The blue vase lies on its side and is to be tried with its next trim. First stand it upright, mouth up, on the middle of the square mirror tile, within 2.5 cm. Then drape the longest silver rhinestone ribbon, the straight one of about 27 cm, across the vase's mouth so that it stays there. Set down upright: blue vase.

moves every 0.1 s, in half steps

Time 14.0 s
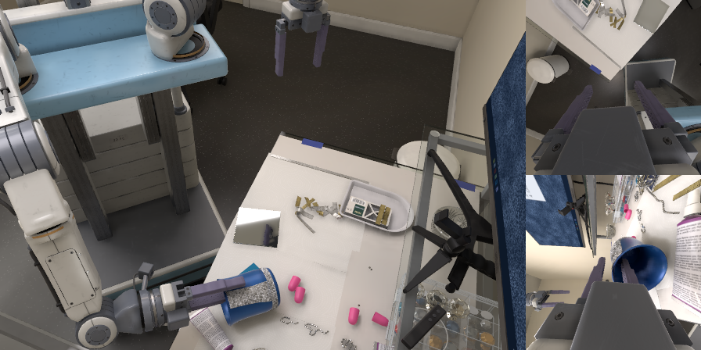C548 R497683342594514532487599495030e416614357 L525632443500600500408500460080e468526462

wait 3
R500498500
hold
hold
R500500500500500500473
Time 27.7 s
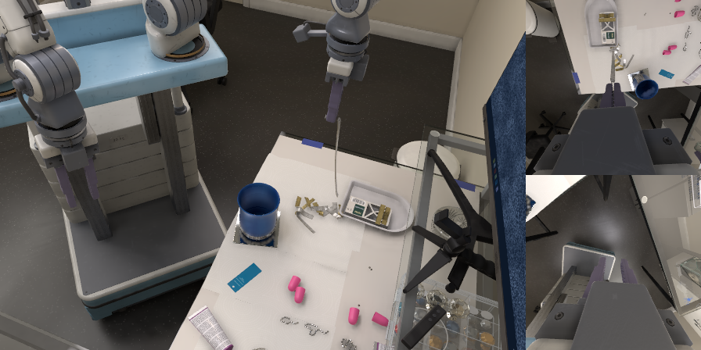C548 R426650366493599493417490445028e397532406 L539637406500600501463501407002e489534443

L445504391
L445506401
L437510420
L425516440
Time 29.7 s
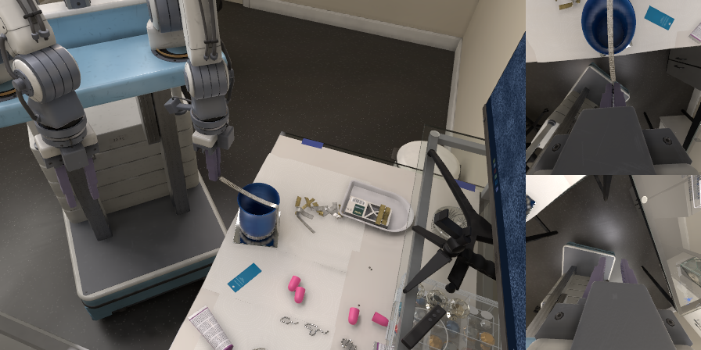C548 R426650366493599493417490445028e397532406 L481672399500600500463500407002e473539422

L502584500
L518576493
L529564490
L533550488
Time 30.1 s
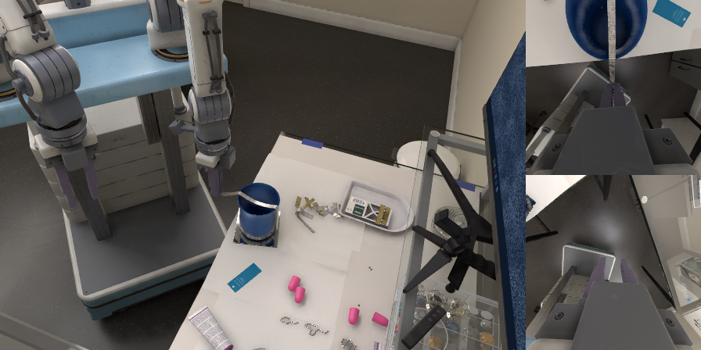C548 R426650366493599493417490445028e397532406 L482685398500600500463500407002e478549411

L524532491
L515516495
hold
hold
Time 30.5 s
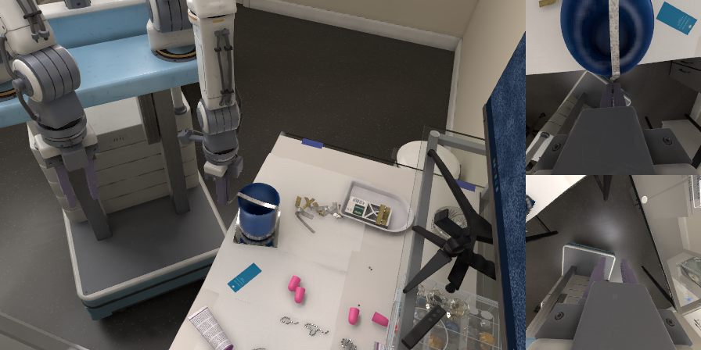C548 R426650366493599493417490445028e397532406 L485689397500600500463500407002e481553408

hold
hold
hold
hold
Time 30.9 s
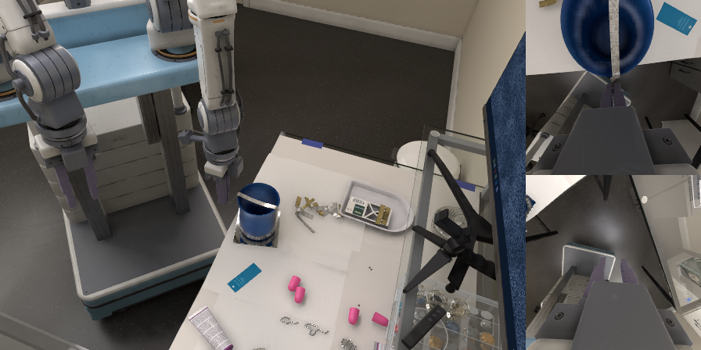C548 R426650366493599493417490445028e397532406 L485689397500600500463500407002e481553408

hold
hold
hold
L500500500500500500526
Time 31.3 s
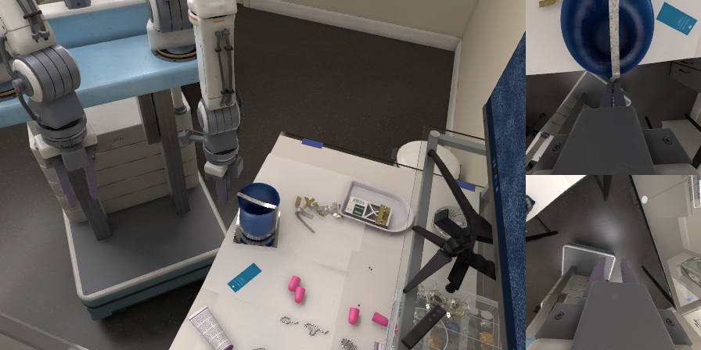C548 R426650366493599493417490445028e397532406 L485689397500600500463500407002e481553408

hold
hold
hold
L498498502
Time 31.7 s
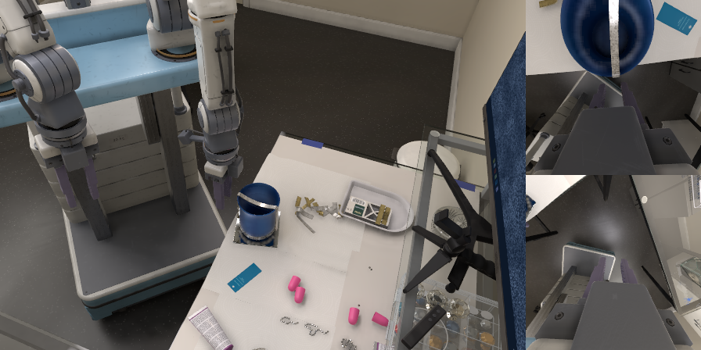C548 R426650366493599493417490445028e397532406 L485689397500600500463500407028e481553408

L485494505
L469486512
L456470515
L453450519
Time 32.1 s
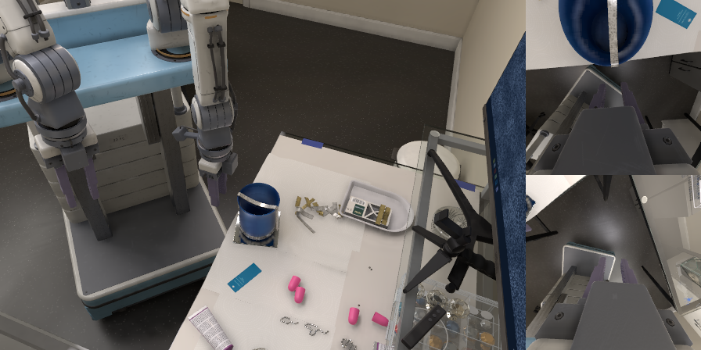C548 R426650366493599493417490445028e397532406 L482687398500600500463500407028e478551409

L460426514
L471404510
L482390507
L487386505
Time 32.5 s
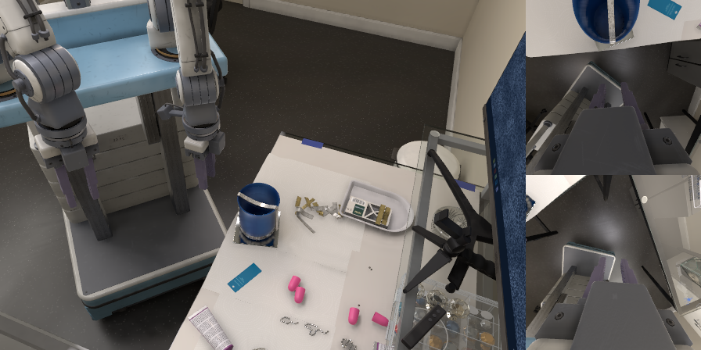C548 R426650366493599493417490445028e397532406 L476673400500600500463500407028e471539421

L489398506
L491418504
L495446503
hold
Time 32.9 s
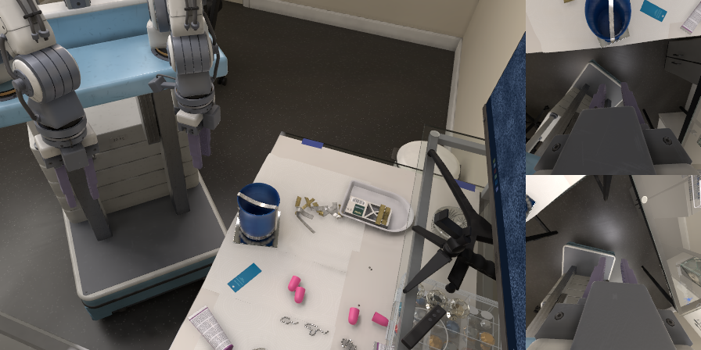C548 R426650366493599493417490445028e397532406 L475659401500600500463500407028e466531436

hold
hold
hold
hold
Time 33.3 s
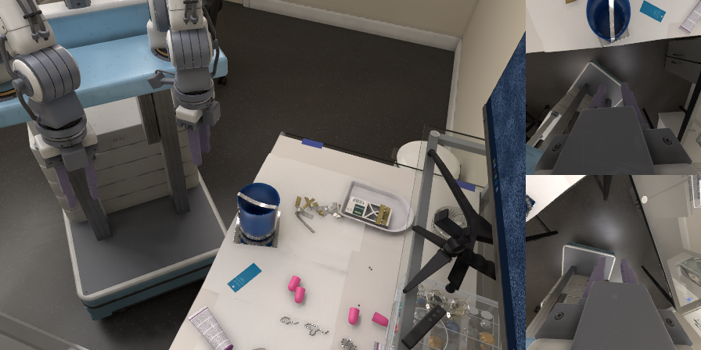C548 R426650366493599493417490445028e397532406 L475658401500600500463500407028e466531437

hold
hold
hold
hold
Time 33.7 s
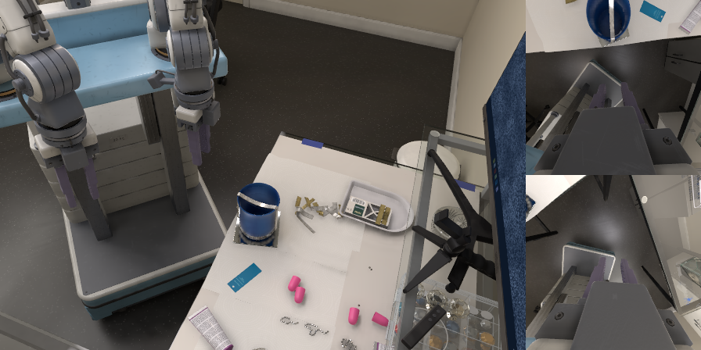C548 R426650366493599493417490445028e397532406 L475658401500600500463500407028e466531437

hold
hold
hold
hold
